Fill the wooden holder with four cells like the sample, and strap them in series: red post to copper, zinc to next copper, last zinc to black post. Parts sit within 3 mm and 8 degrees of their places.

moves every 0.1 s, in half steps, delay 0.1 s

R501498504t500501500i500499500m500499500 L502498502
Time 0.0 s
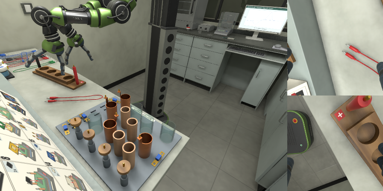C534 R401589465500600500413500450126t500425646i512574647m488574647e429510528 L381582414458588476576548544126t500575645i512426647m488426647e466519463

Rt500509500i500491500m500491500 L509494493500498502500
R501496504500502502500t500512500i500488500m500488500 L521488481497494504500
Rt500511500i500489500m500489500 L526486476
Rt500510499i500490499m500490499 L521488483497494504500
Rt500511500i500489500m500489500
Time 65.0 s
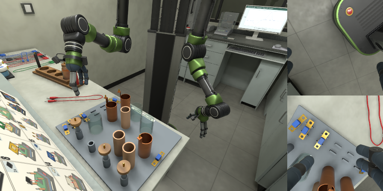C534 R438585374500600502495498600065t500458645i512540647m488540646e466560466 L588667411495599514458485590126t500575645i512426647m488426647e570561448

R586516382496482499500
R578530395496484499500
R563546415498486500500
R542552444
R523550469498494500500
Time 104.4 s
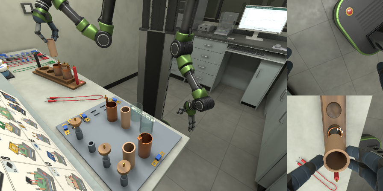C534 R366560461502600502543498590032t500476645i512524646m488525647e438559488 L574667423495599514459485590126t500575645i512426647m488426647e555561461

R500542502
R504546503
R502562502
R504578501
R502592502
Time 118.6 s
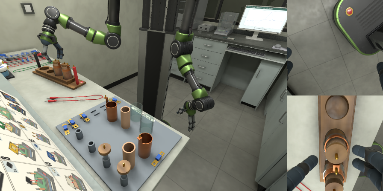C534 R368583460501600501533499594060t500461646i512538647m488538647e451561490 L574667423495599514459485590126t500575645i512426647m488426647e555561461

R609468431498470500500
R622488421498466500500
R627500418498464500500
R627506418498464500500
R625508417498464500500
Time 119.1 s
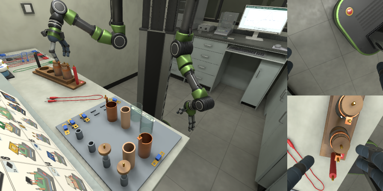C534 R386578447500600501515499599065t500458646i512540647m488540647e460561493 L574667423495599514459485590126t500575645i512426647m488426647e555561461

R625510417498464498500
R625510417498464498500
R625510417498462498500
R625510417498464500500
R627510418498462500500
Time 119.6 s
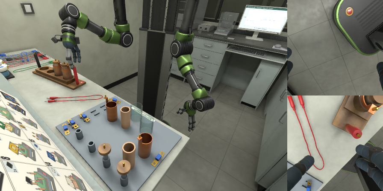C534 R413580429500600501488499599065t500458646i512540647m488540647e466560502 L574667423495599514459485590126t500575645i512426647m488426647e555561461

R627510416498464498500
R627510416498464498500
R625510415498464498500
R625510415498464498500
R625510415498464498500
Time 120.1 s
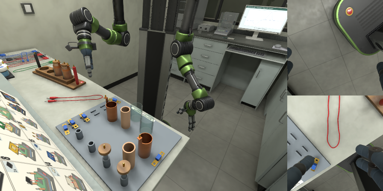C534 R438582412500600501464499593065t500458646i512540647m488540647e460561500 L574667423495599514459485590126t500575645i512426647m488426647e555561461

R625510415498464500500
R627510416498464500500
R627510416498462500500
R628510414498462498500
R626508413498464498500
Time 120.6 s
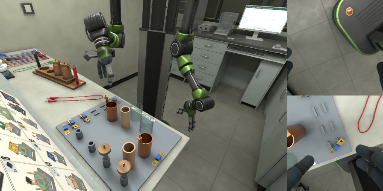C534 R460584397499600501444499583065t500458646i512540647m488540647e456561490 L574667423495599514459485590126t500575645i512426647m488426647e555561461

R626510413498464498500
R625512415498464498500
R616522422498466498500
R600538433498470498500
R575550452498478500500
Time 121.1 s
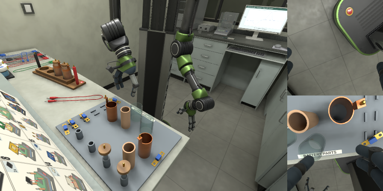C534 R487587378499600501424499564065t500458646i512540647m488540647e461558469 L574667423495599514459485590126t500575645i512426647m488426647e555561461

R546554469
R523542485
R507526495498498498500
hold
hold
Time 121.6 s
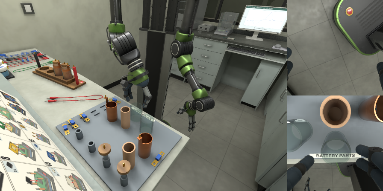C534 R495595373499600500419499558065t500458646i512540647m488540647e462557465 L574667423495599514459485590126t500575645i512426647m488426647e555561461

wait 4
R498498502
hold
hold
R497514504
R499530504t500504500i500496500m500496500
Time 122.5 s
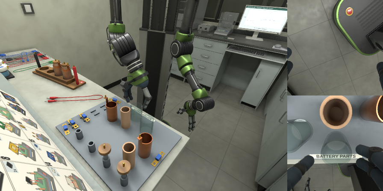C534 R495596372500600500419500558065t500458646i512540647m488540647e462558466 L574667423495599514459485590126t500575645i512426647m488426647e555561461

R499542504t500505500i500495500m500495500
R500540502
R500528502t500505500i500495500m500495500
Rt500505500i500495500m500495500
Rt500505500i500495500m500495500
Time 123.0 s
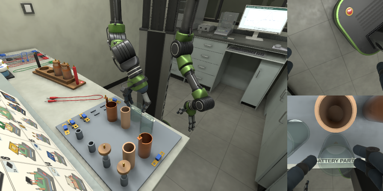C534 R495603373500600500419500558054t500464646i512534647m488535647e462558467 L574667423495599514459485590126t500575645i512426647m488426647e555561461

Rt500502500i500494500m500499500
Rt500504499i500497499m500497499
Rt500509498i500494499m500494499
R499490504t500515497i500491498m500490498
R500474502t500515497i500490498m500490498
R495446505t500514497i500489498m500488498
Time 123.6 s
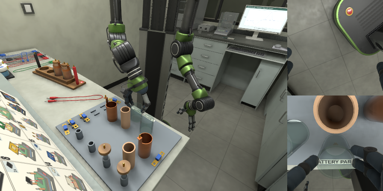C534 R495603373500600500419500558049t500467645i512532647m488533647e462558467 L574667423495599514459485590126t500575645i512426647m488426647e555561461

R489414508498502500500
R472394520498506500500
R449390536496512499500
R424404554494516499500
R404424567494520499500
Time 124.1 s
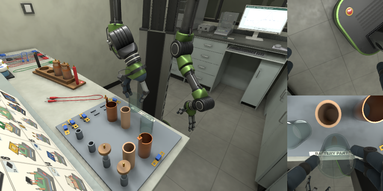C534 R491588375500600499420501560048t500467645i512532647m488533647e461558467 L574667423495599514459485590126t500575645i512426647m488426647e555561461

R390444577494524499500
R383460580494526499500
R381472582494526499500
R379478583494526499500
R379480583496526501500
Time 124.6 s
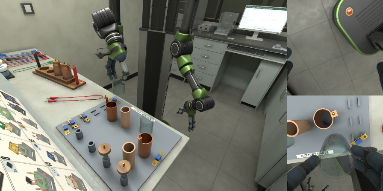C534 R471576389501600494431505572048t500467645i512532647m488533647e457561482 L574667423495599514459485590126t500575645i512426647m488426647e555561461

R381480584496528501500
R381480584495528503500
R381482584495528503500
R381482584497526504500
R379482583497526504500
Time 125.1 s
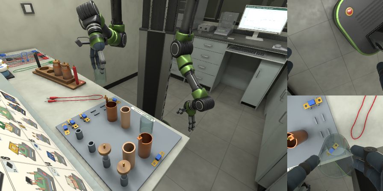C534 R444572406499599489447508584048t500467645i512532647m488533647e459561499 L574667423495599514459485590126t500575645i512426647m488426647e555561461

R379480581499526504500
R379480581499528506500
R379482581499528506500
R379482581501528506500
R379482581501528504500
